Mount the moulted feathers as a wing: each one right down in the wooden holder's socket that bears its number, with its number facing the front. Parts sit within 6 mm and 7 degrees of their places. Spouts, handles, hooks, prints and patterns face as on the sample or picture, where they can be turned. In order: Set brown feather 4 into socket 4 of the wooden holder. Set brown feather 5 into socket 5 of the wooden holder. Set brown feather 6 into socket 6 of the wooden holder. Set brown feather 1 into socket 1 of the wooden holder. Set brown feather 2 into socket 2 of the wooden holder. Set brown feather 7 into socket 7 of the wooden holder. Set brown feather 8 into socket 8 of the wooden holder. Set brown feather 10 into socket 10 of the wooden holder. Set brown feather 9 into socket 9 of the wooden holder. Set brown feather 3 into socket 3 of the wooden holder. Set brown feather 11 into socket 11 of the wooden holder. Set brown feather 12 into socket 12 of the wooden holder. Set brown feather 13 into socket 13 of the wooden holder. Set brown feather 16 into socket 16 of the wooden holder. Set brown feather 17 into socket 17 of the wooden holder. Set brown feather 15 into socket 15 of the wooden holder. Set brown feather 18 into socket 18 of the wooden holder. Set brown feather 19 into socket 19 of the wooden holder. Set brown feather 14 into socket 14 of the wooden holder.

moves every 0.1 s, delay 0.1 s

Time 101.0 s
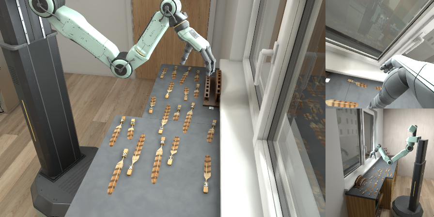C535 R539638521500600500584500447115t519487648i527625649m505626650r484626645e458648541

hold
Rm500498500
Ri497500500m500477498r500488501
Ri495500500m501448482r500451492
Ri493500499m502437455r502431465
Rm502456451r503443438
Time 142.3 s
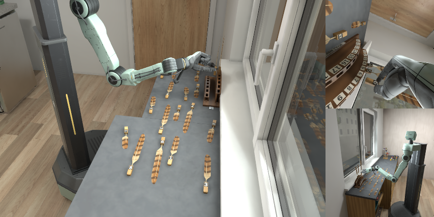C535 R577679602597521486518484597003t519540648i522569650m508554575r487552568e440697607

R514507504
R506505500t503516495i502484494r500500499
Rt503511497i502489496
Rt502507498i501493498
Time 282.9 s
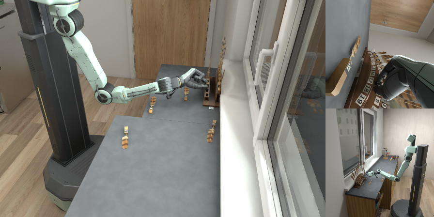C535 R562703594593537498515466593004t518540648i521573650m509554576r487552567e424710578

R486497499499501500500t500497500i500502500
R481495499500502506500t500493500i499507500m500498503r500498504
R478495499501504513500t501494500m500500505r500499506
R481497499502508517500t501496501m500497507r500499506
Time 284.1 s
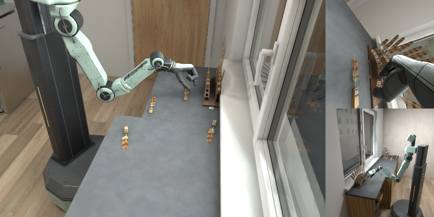C535 R542704592543586472578480559016t519532649i521581650m508552590r487548580e426709585

R492505500509532512500
R492509500508534510500
R493511500506535508500
R494513500504531506500
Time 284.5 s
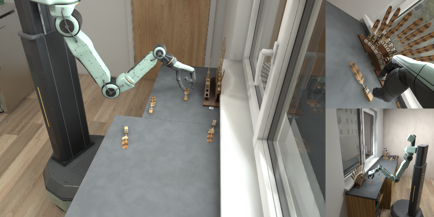C535 R537708592513594469599490510016t519532649i521581650m508552590r487548580e432706591

R497513500502525505500
R498513500500516505500
R499511500499508504500
R499507500
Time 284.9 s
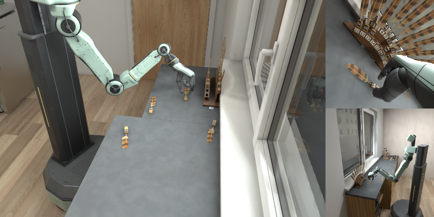C535 R536714592498595469599496483016t519532649i521581650m508552590r487548580e435704594

hold
R500501500
hold
hold
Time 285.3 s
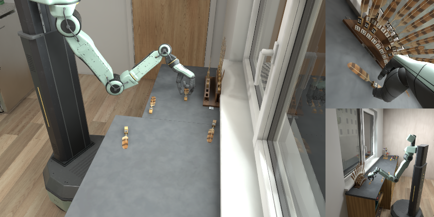C535 R536714592498595469599497483016t519532649i521581650m508552590r487548580e435704594

hold
R500507499500501500500t500504500i500497500
R501513499t500506500i500495500
R501511500
R500505500t500505500i500495500
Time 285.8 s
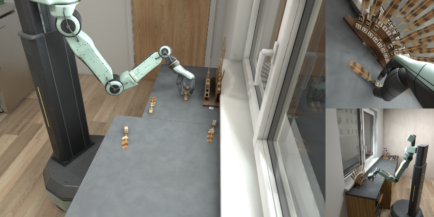C535 R536718592497595469598497482009t519536649i521577650m508552590r487548580e434705594

R500503500t500505500i500495500
Rt501505500i501495500
Rt501507499i501495500
Rt501508499i501495500
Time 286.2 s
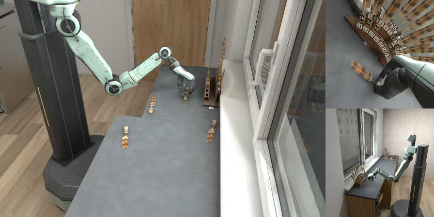C535 R536718592497595469598497482004t518539650i521572650m508552590r487548580e434705594

Rt501507498i500497499
Rt502513496i501490496m500500497r500501497
R500500499t503519494i502484494m500499496r500500496
R500497499t504520494i503483494
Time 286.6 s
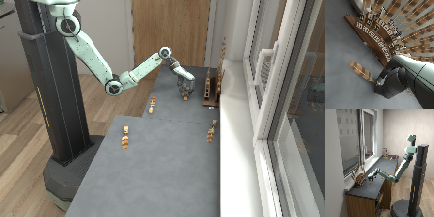C535 R536718592497595469598497482002t518540649i521570650m508552588r487549578e434705594

R501491500t503516495i502486495m500500496r500500497
R501484501501501499500t502510497i501491497m500500496r500500497
R503479503505506494500t502508498i501493498m500500496r500500497
R506476504510511488500m500500496r500501497
